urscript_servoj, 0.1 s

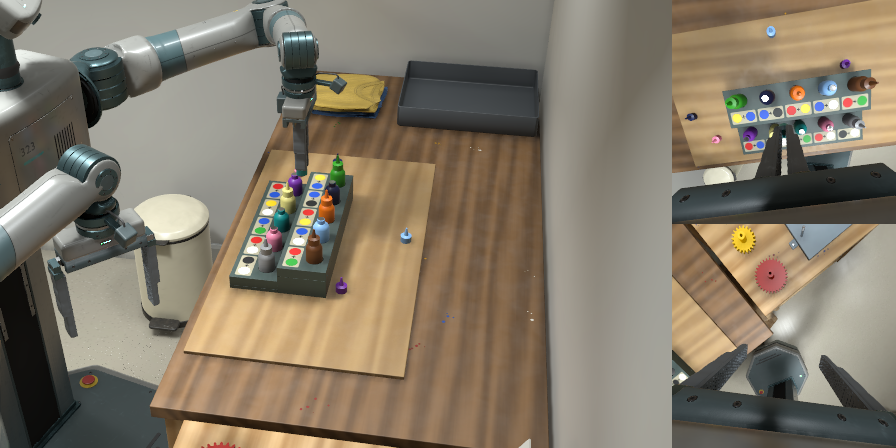R joints 104 56 -79 129 -70 102 -71, 440 -265 248, 0 0 -100, -54 -84 0, 128. L joints 92 66 -77 123 98 -102 72, 479 358 189, 1 1 -100, 24 -97 -1, 8. Torso joints 642. Base. Camera 1209 -1159 1211, -32 75 -57, 92 40 0
servoj([1.8129, 0.9724, -1.3805, 2.2524, -1.2157, 1.7809, -1.2443]) # right
rq_move(0) # right
servoj([1.6114, 1.1514, -1.3398, 2.1510, 1.7181, -1.7867, 1.2623]) # left
rq_move(238) # left
set_torso([0.642])
set_base([0.000, 0.000, 0.0000])

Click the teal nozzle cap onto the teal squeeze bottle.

servoj([1.5530, 1.1075, -1.3607, 2.2666, 1.6872, -1.7228, 1.4127]) # left
rq_move(240) # left
set_base([0.000, 0.000, -0.0003])
